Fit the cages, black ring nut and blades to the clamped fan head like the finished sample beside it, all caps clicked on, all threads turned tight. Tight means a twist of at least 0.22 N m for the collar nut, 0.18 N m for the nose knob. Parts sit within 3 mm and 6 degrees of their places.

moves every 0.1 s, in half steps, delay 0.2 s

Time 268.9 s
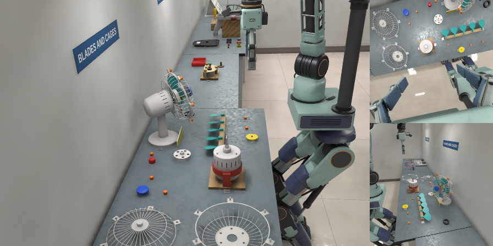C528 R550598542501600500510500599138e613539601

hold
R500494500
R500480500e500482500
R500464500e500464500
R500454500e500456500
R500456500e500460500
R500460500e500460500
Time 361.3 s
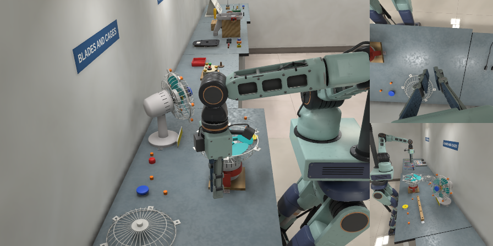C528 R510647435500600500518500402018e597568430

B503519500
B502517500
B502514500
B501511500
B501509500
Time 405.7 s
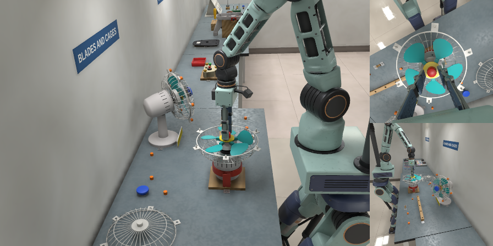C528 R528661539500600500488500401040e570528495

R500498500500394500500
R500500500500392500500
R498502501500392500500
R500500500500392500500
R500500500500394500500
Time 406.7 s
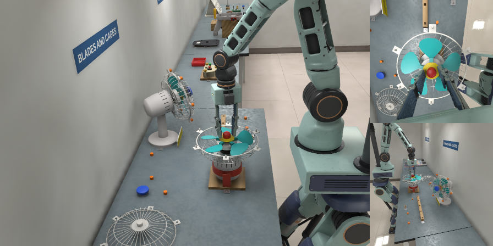C528 R528661539500600500594500534040e575527501

R499500498500394500500
R500500500500394500500
R500500500502390499500
R500500500502392499500
R500500500500392500500
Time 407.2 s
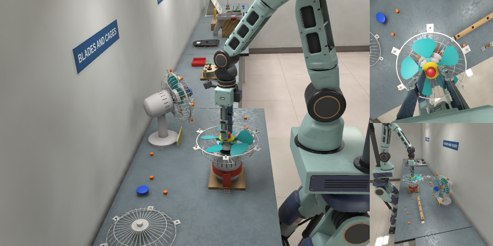C528 R528661539500600500522500598040e576527503

R500500500499392498500
R500500500502394499500
R500500500502392499500
R500500500500390500500
R498500501500392500500
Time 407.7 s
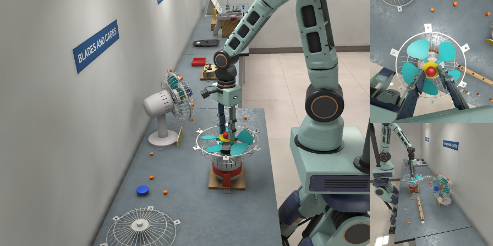C528 R528661538500600500429500571040e577527504

R500500500500392500500
R500500500502394499500
R500500500502394499500
R500500500499394498500
R500500500499412498500
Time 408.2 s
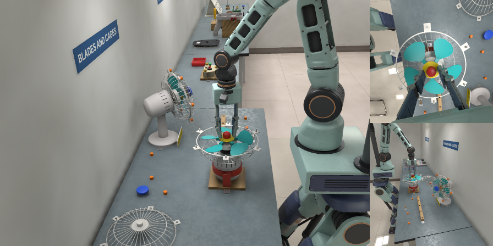C528 R528661538500600500403500476040e578527505

R500500500500446500500
R500500500500472500500
R500500500500482500500
R500500500500482500500
R502500499500480500500
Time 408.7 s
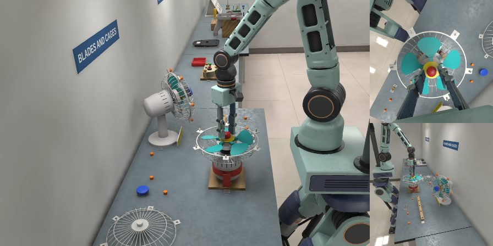C528 R528661539500600500426500433040e578527506

R500500500500482500500
R500500500500482500500e508500509
R500502500500480500500e515500521
R501500502500480500500e519502528
R500500500500482500500e520502530
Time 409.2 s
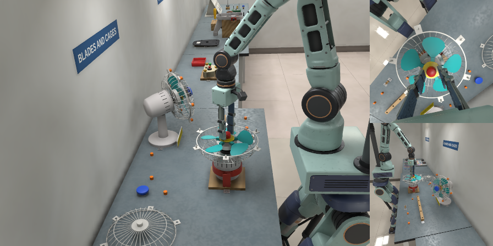C528 R528661538500600500439500421040e580527508

R497498499500486500460e517502525
R499500498498492501500
hold
hold
R500500500
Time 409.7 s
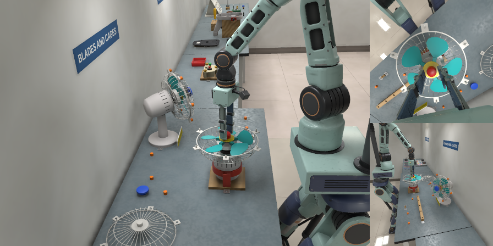C528 R528661538500600500448500415040e583528513

hold
hold
hold
R500500500500520500500
R500500500500562500500
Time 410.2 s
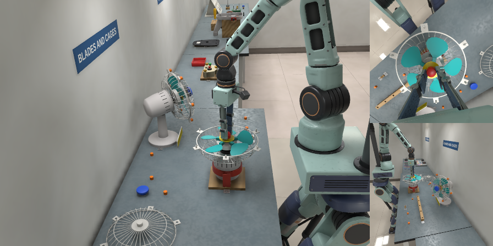C528 R528661538500600500448500415028e583528513

R500500500500594500500
R500500500500608500500
R500500500500608500500
R500500500500608500500
R500500500500606500500
